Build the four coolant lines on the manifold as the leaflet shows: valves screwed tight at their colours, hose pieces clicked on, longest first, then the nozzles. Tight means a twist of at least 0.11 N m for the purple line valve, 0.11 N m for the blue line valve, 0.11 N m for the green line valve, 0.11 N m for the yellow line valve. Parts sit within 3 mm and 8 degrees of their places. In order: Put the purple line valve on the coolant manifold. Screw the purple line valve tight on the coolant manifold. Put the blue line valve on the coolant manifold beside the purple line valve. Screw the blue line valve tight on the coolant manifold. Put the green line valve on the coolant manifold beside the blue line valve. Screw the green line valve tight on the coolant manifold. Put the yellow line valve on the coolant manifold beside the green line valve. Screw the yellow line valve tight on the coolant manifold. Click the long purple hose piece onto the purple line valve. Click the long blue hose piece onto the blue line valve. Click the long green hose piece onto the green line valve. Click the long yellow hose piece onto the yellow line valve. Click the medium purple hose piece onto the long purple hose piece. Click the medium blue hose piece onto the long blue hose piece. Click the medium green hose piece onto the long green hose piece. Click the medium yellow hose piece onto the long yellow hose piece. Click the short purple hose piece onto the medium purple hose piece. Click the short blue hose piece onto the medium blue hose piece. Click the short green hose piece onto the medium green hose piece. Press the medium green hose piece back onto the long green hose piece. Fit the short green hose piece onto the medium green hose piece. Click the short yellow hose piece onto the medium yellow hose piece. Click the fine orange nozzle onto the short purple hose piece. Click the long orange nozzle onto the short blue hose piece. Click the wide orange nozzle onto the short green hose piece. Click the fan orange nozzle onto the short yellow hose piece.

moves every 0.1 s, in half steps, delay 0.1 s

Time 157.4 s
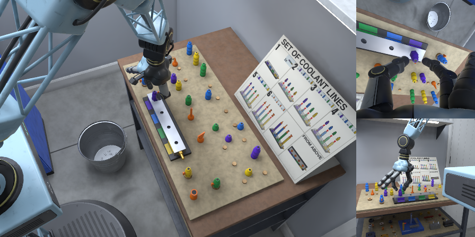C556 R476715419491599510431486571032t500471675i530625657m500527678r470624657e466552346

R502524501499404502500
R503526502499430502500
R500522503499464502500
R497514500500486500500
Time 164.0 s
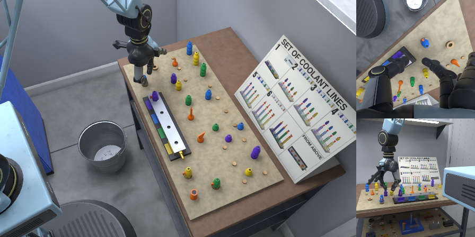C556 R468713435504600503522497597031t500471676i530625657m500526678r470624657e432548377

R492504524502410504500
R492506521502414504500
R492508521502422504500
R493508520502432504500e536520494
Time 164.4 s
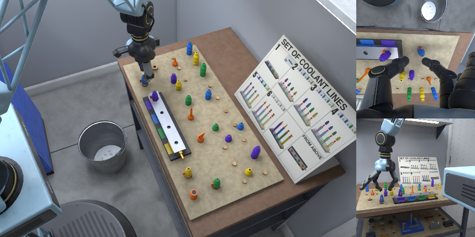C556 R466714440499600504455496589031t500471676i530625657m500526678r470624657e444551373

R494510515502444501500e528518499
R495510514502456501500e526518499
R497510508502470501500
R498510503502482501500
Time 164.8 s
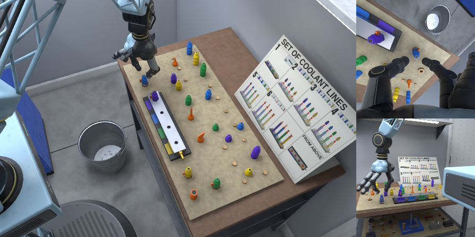C556 R464716444496600503421495561031t500471676i530625657m500526678r470624657e451555372

R499506502500492500500
hold
hold
hold
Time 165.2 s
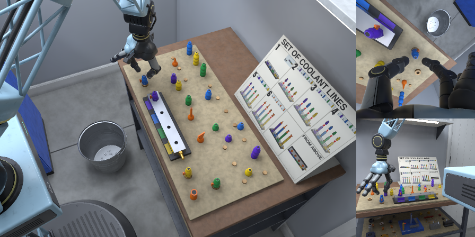C556 R464717445495600503416494553031t500471676i530625657m500526678r470624657e452557373

R500508500
R500518500
R500528500
R498534499
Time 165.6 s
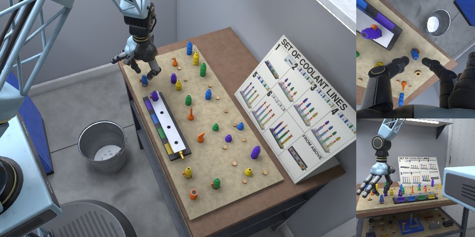C556 R464720445495600503416494554031t500471676i530625657m500526678r470624657e453558374

R500530500
R500520500
R500508500
hold
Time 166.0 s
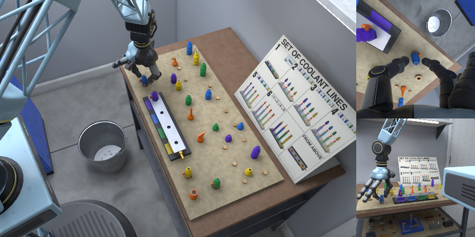C556 R464726445495600503416494554031t500471676i530625657m500526678r470624657e454562377

hold
Rt500503500m500497500
Rt500506500m500494500
Rt500509500m500490500
Rt500511500m500490500
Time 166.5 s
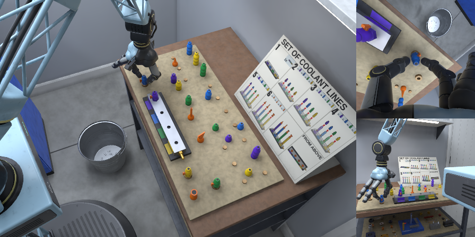C556 R464726445495600503416494554024t500475676i530625657m500522678r470624657e454562377

Rt500506498i500498502m500490496r500498502
Rt500515493i500494505m500476488r500494505
Rt500524488i500493506m500462478r500493506
Rt500526487i500492506m500461478r500492506
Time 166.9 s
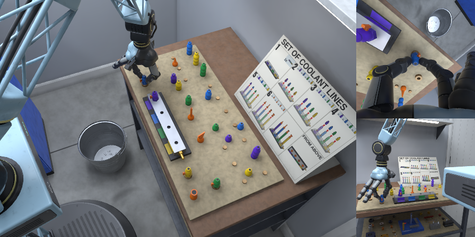C556 R464726445495600503416494554014t500479675i530621660m500517677r470621661e454562377

R500494500t500527487i500492506m500461478r500492506
R500484500i500492506m500461478r500492506
R501466496i500492505r500492505
R502448491i500492505r500492505
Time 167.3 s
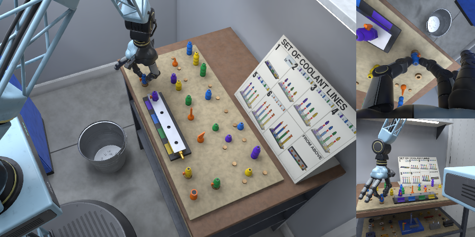C556 R464723445495600503416494554013t500480675i530612667m500517677r470611668e454561376

R509434477i500492505r500492505
R522426454i500492505r500492505
R533430432i500492504r500494503
R540444412i500493503
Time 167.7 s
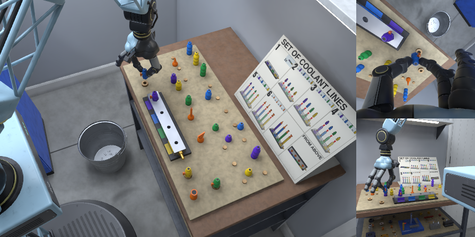C556 R467709438496600504416495554013t500480675i530602673m500517677r470601674e451552366

R543462405
R547476403i500497502r500497501
R543490408499502502500
R538502418i500498501r500496501
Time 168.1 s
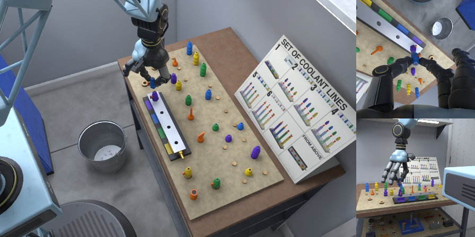C556 R476701417496600504416494554013t500480675i530596676m500517677r470597675e452542349

R531514434
R524524451
R515526466
R506522485
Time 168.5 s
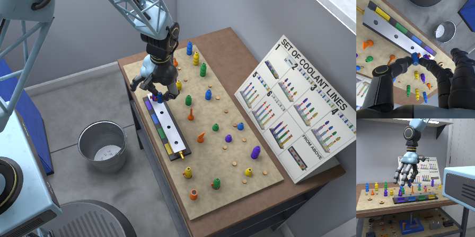C556 R482705404495600503416494554013t500480675i530594677m500517677r470594676e455541341

R504516495
hold
hold
hold
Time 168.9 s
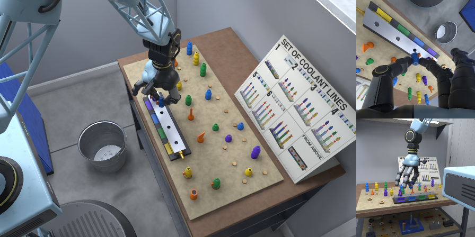C556 R483707403495600503416494554013t500480675i530594677m500517677r470594676e457543341

hold
R500508500
R497518500
R497530500
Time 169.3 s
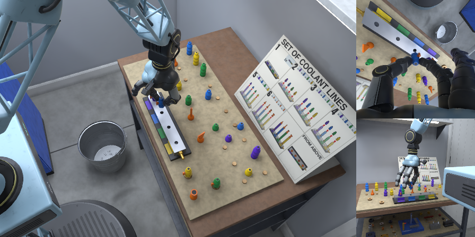C556 R483709403495600503416494554013t500480675i530594677m500517677r470594676e457543341

R499536502
R500532500
R500522500
hold
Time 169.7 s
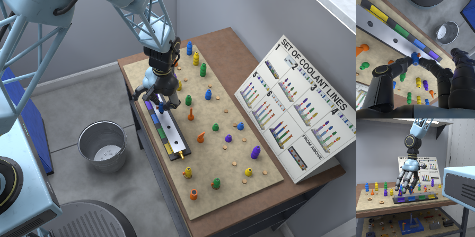C556 R483716403495600503416494554013t500480675i530594677m500517677r470594676e460547345

hold
hold
hold
R500502497
R500504497
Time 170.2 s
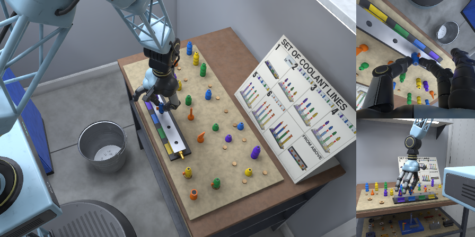C556 R483716403495600503416494554013t500480675i530594677m500517677r470594676e461548346

R501506498
R500510500
R500512500
R500512500
